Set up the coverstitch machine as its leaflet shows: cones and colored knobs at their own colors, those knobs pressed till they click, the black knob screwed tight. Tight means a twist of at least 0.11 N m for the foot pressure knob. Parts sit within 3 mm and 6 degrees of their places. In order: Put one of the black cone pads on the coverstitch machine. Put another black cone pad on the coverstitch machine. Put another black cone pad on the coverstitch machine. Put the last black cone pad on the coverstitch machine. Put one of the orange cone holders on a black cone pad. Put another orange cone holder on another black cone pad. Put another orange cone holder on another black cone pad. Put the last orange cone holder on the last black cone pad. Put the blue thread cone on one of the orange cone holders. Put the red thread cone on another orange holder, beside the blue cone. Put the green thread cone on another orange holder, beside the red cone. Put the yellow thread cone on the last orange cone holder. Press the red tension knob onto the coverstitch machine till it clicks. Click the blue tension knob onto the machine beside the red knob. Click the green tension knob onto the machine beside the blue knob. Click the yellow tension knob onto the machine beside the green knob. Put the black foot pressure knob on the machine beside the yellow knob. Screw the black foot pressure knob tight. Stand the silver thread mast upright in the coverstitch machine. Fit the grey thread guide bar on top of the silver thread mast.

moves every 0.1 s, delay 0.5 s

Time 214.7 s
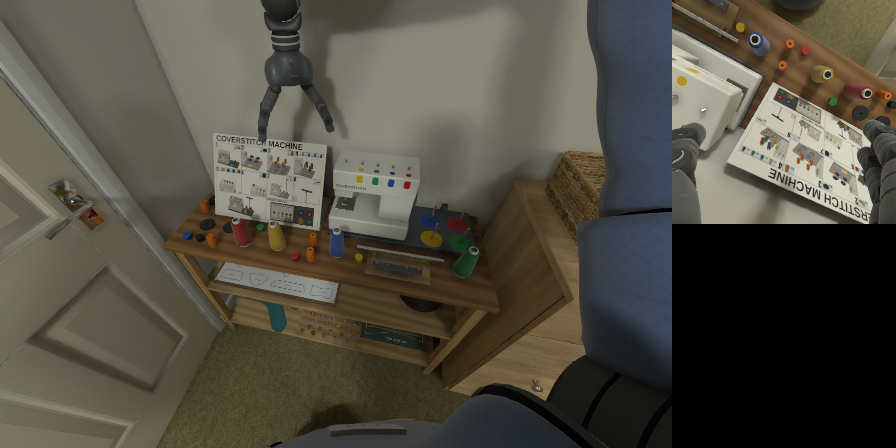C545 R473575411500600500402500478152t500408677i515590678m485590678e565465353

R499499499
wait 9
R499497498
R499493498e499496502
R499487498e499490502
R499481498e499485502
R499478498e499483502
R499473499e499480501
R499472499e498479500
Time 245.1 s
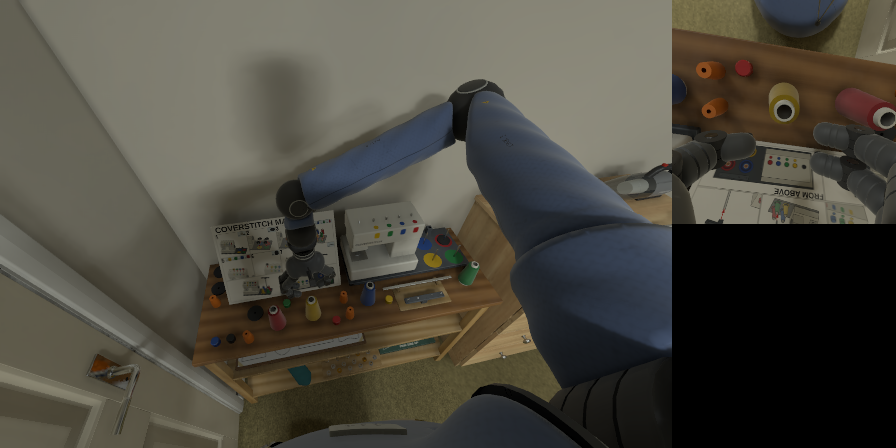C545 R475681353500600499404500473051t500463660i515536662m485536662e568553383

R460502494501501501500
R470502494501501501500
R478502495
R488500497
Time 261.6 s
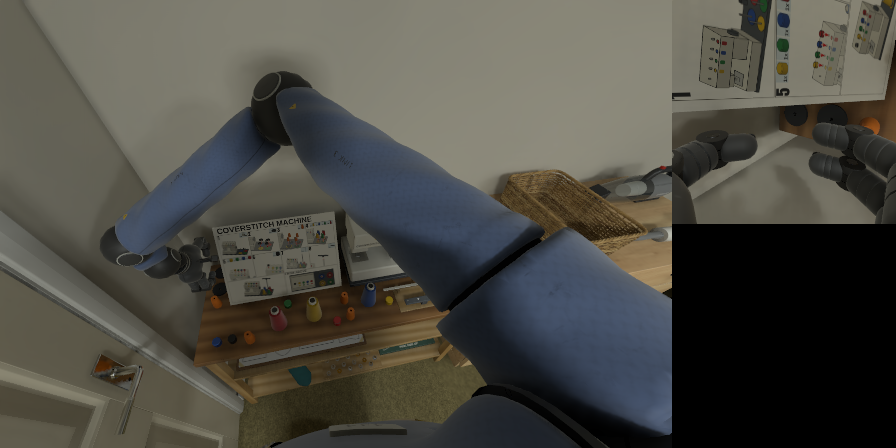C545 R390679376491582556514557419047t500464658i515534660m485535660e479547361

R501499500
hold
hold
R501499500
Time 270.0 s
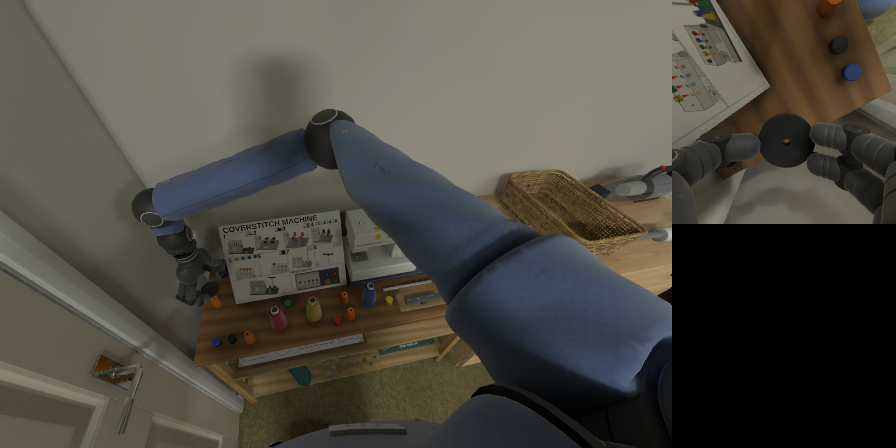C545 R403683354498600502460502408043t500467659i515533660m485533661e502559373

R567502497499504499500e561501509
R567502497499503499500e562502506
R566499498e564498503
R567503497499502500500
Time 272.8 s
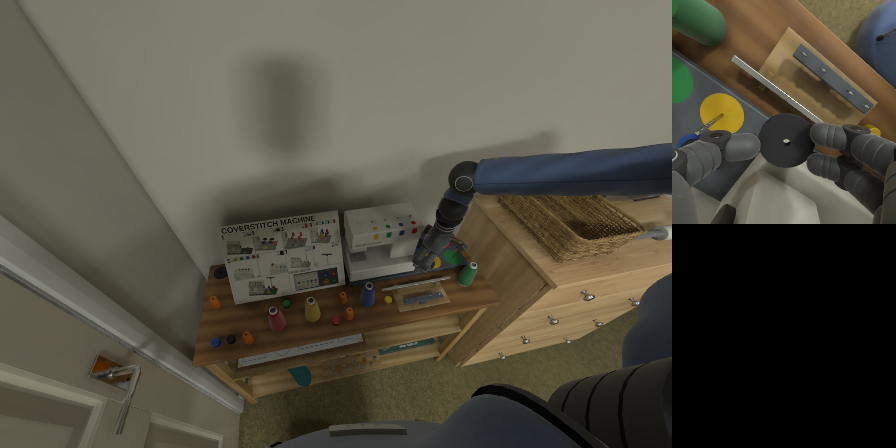C545 R586687386498600500429499430043t500467659i515533660m485533661e664552331

R530503520
R522502516
R513500511501501499500
R505499505
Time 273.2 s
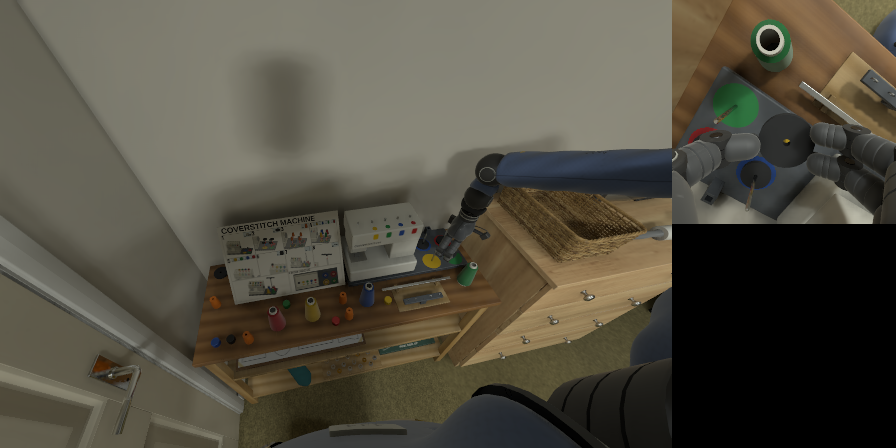C545 R609689399498600499427498432043t500467659i515532660m485533661e669552324

hold
hold
hold
hold
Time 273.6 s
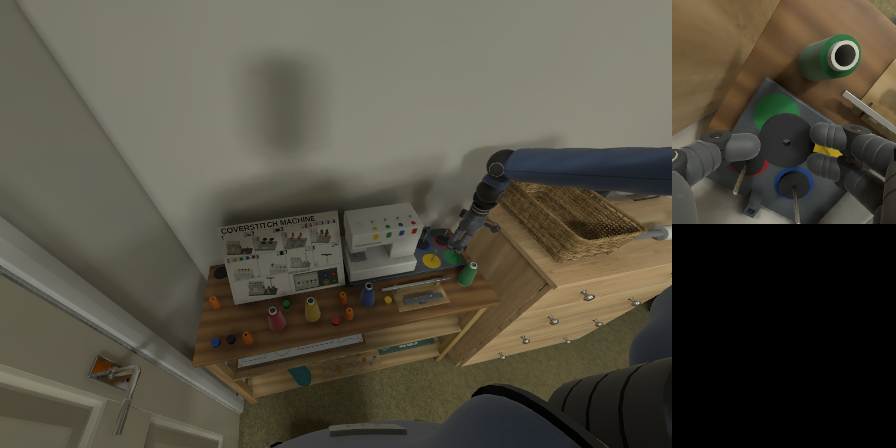C545 R622691408499600499425498434043t500467659i515532660m485533661e668553324

hold
R498497499
hold
hold
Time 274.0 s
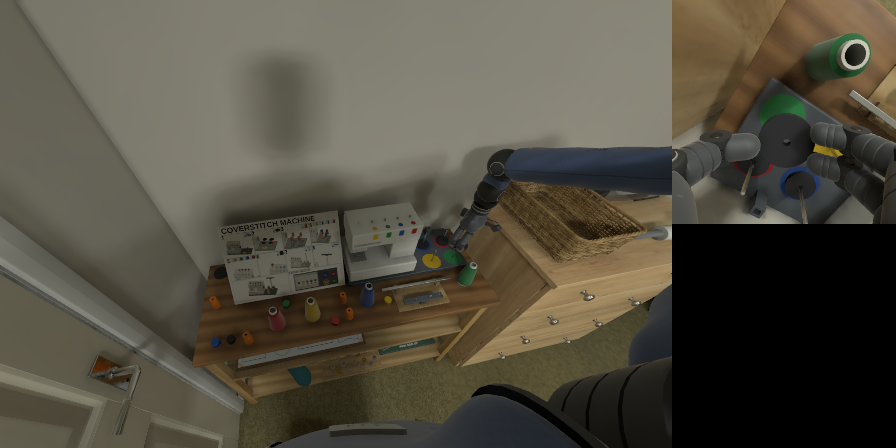C545 R623691408499600500425499434043t500467659i515533660m485533661e668553324

hold
R499499499
R500500501
R501501502
R500502501
R499504500
R499504499
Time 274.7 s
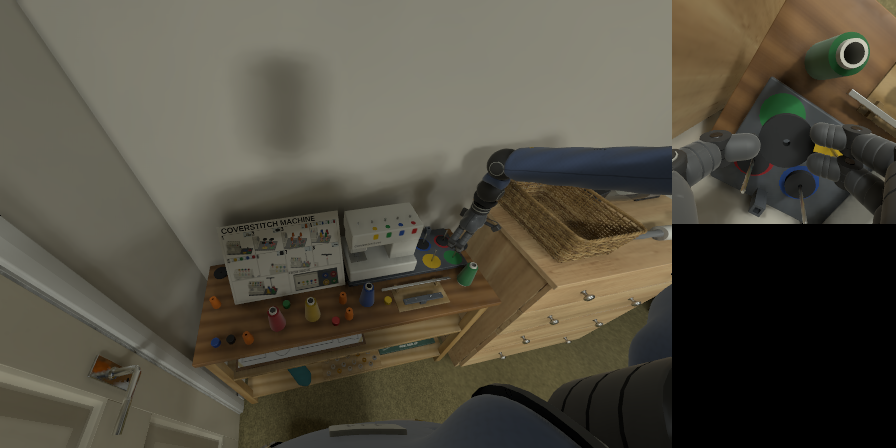C545 R622691408499600500425499434043t500467659i515533660m485533661e668553324

R499504499
R499503498
R499502498
hold
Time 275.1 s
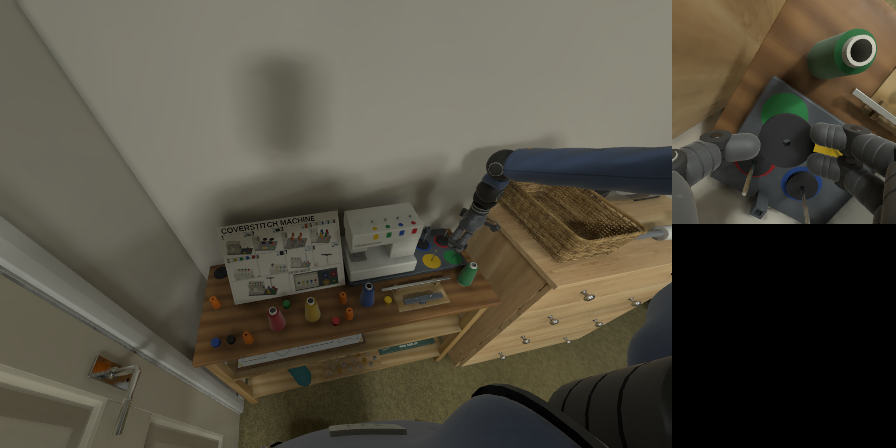C545 R623692409499600499425499434043t500467659i515533660m485533661e667553325

R499499499
hold
hold
R500506499
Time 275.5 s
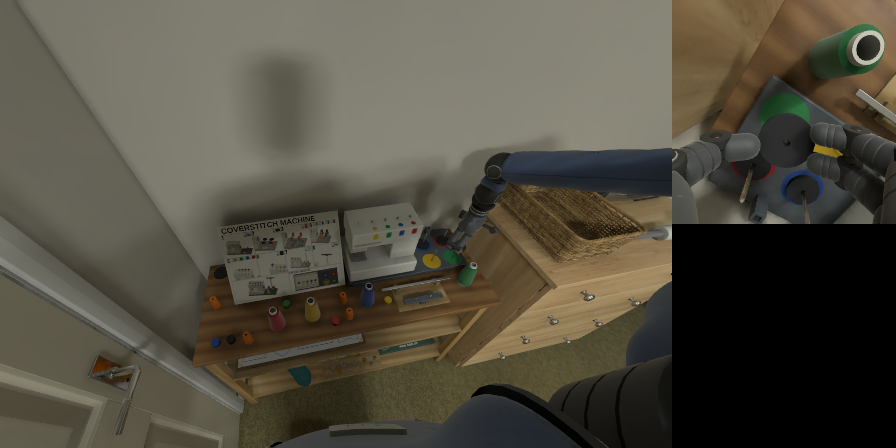C545 R622695409499600500425499434043t500467659i515532660m485533661e667554326

R500515499
R499522499
R499524499
R499523499e491509512
R499519498
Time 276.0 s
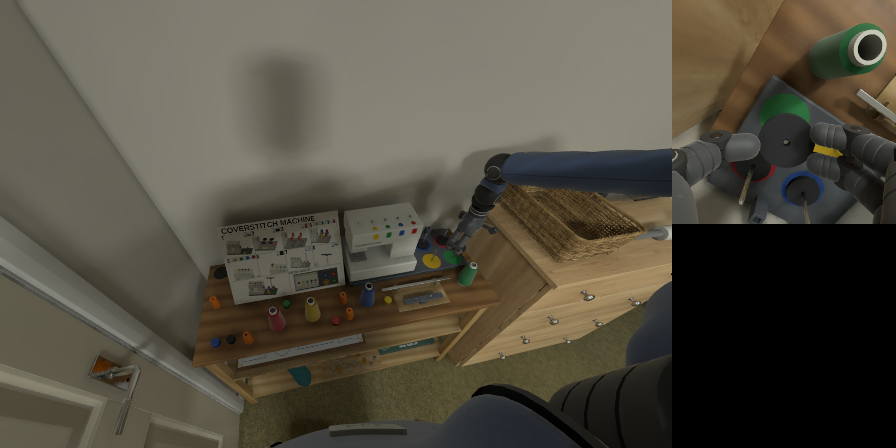C545 R623696409499600500425499434043t500467659i515532660m485533660e667555326

R500514499
R500510498
R499505498
hold
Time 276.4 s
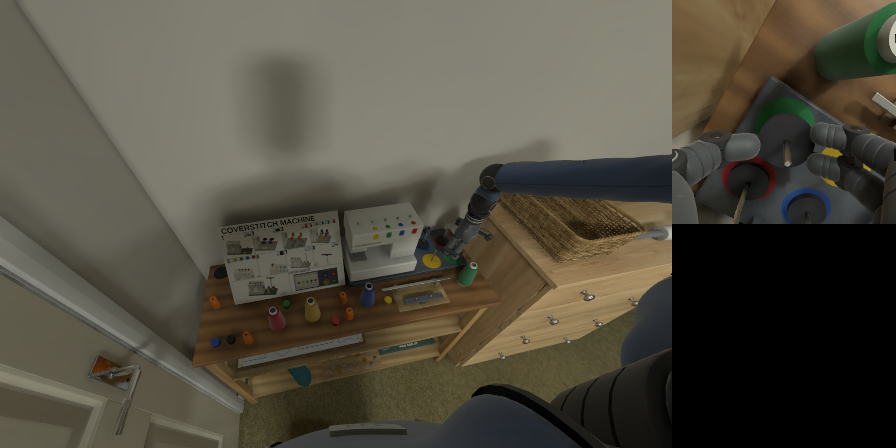C545 R623706409499600499425499434043t500467659i515532660m485533660e665558329

hold
hold
Rt500504498i500497499m500497499
Rt500500501i500499500m500499500
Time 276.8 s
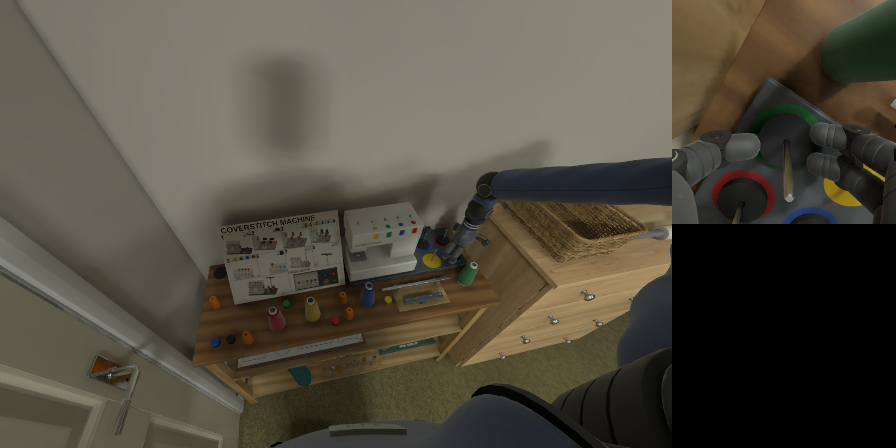C545 R623712409499600499425499434043t500467659i515532660m485533661e663560331

Rt500498500i500502500m500502500
Rt500497500i500503501m500503501
Rt500496501
hold
R500492499t500499501
R500482499
R499468499
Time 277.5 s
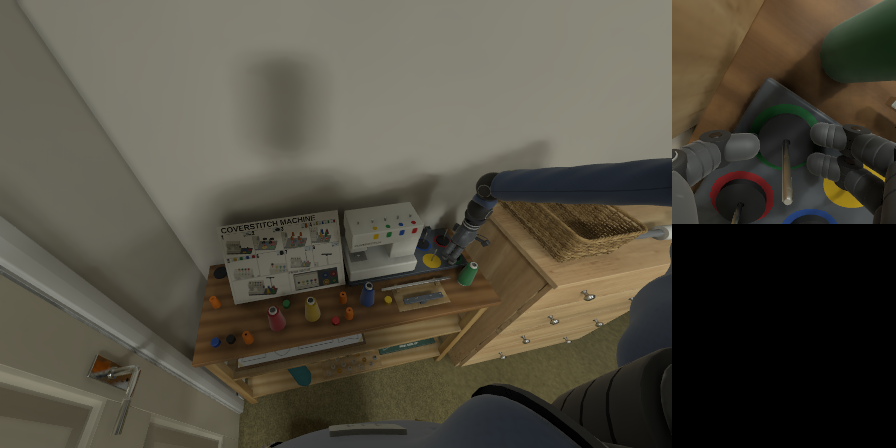C545 R623712409499600500425499434045t500466659i515533660m485533661e663560331

R499456499
R497445499
R495439497499499499500e507480490
R491436496e506478492
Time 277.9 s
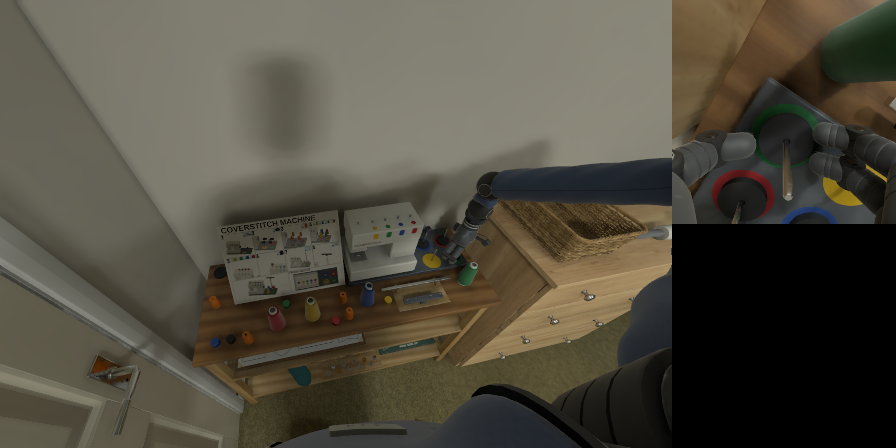C545 R623710409499600500425499434050t500463660i515535661m485535661e663560331

R487434495499499499500e504481493
R479437494499498499500e502482496
R469442493
R456451493500498500500
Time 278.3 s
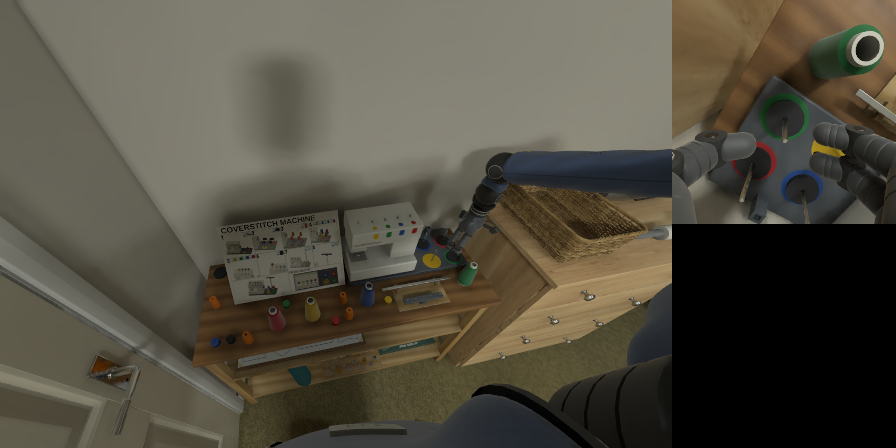C545 R622691409499600500425500434050t500463661i515535661m485535661e668554325

R445463492500498500500
R437475492500498500500e480488527
R433484493500498500500e474488533
R432490493500498500500e470482535
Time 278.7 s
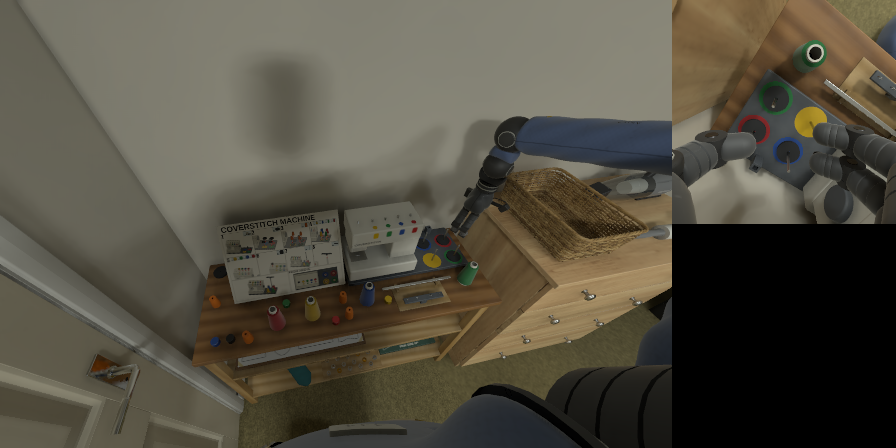C545 R615664407500600501427501432050t500463661i515535661m485535661e671545320

R433494492499498500500e466480536
R433493492e462483537
R433494492499499500500e460490537
R433494492500498500500e456494537
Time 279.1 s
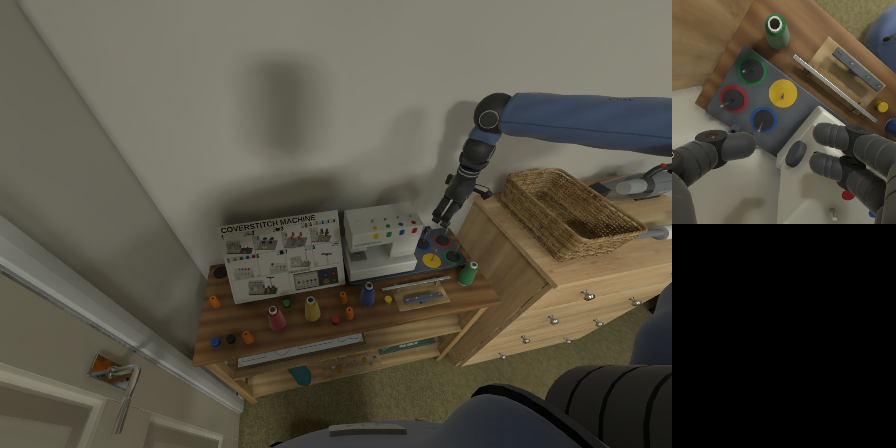C545 R592651404500600502428502430050t500463661i515535661m485535661e666541326

R433495492e455495535
R433495493500499500500e452495534
R433495493500498500500e451496532
R433495493500498501500e451498529
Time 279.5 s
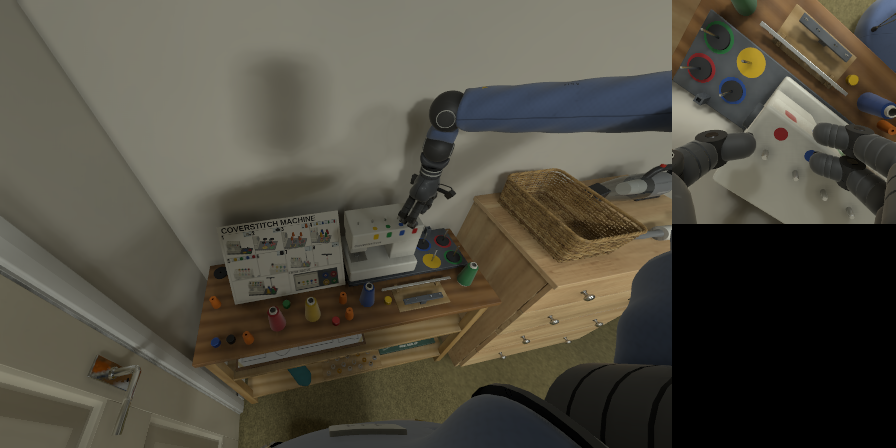C545 R561648401501600502430502429050t500463661i515535661m485535661e647531346

R433495492501498502500e453498525
R434495493501498502500e451498523
R434495493501498501500e448498522
R433494493501498501500e443501521
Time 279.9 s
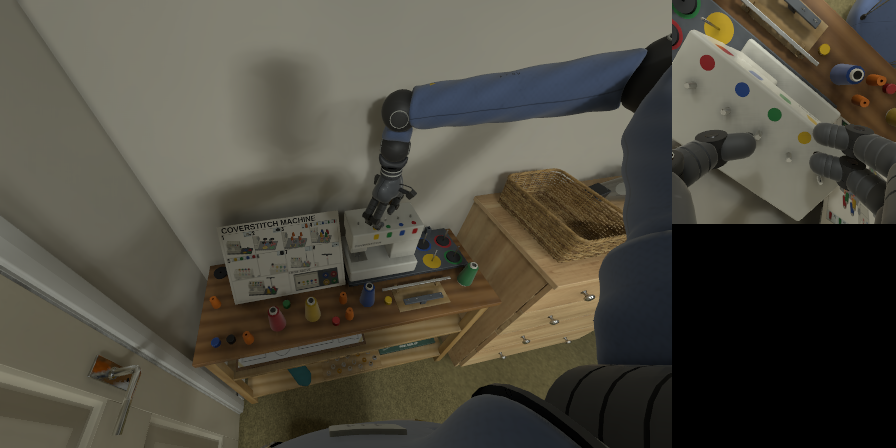C545 R533647399503600502432503427050t500463661i515535661m485535661e625528361

R433495492501498500500e443500518
R433496492500498500500e440502516
R433495492e438502513
R434495493499499499500e436501510
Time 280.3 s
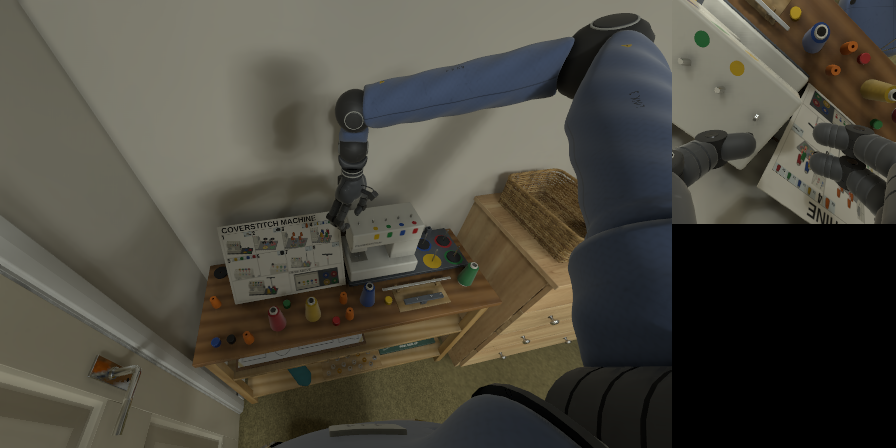C545 R508645397501600503434503425050t500463661i515535661m485535661e609526370

R434496492e435501506
R434495492500499500500e433489500
R435495493501498500500e435484496
R435494493502498501500e435479491
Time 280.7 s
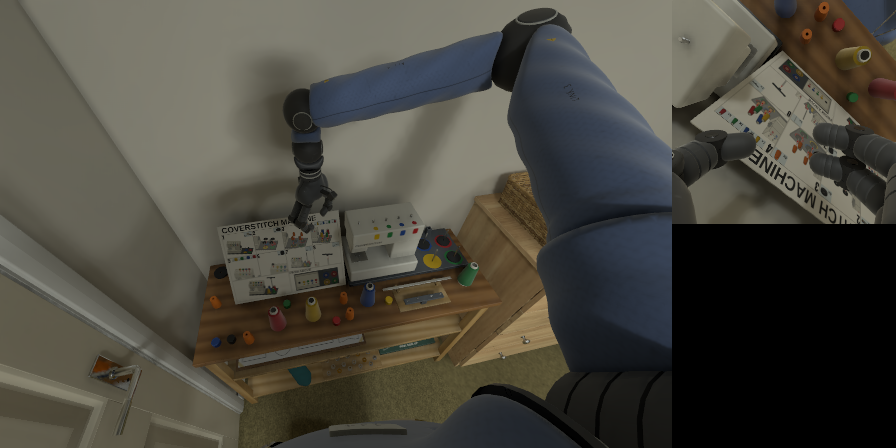C545 R476644394502600503436503424050t500463661i515535661m485535661e576525379

R435496493502498502500e437482488
R435494494502497502500e441492488
R435495494502497502500e443503488
R434498493502497502500e441508486
